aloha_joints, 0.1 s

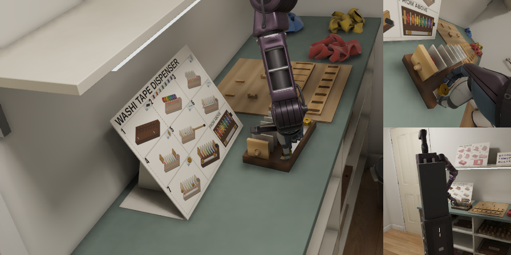R joints 49 46 -123 84 -119 68 8, 238 -341 45, -4 3 -100, -59 -81 0, 32, tips 13 17 105, 20 62 105, 5 61 106, -9 33 55, -18 32 50. Torso joints 928. Base. Camera 847 486 785, -33 -78 -53, -87 47 -14
[0.856, 0.804, -2.138, 1.463, -2.084, 1.185, 0.137, 0.40, 0.013, 0.017, 0.105, 0.020, 0.062, 0.105, 0.005, 0.061, 0.106, -0.009, 0.033, 0.055, -0.018, 0.032, 0.050, 0.928, 0.000, 0.000, 0.000]

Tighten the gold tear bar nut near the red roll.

[0.852, 0.807, -2.130, 1.454, -2.067, 1.181, 0.139, 0.28, 0.013, 0.022, 0.105, 0.020, 0.057, 0.105, 0.005, 0.055, 0.106, -0.009, 0.033, 0.055, -0.017, 0.032, 0.050, 0.928, 0.000, 0.000, 0.000]
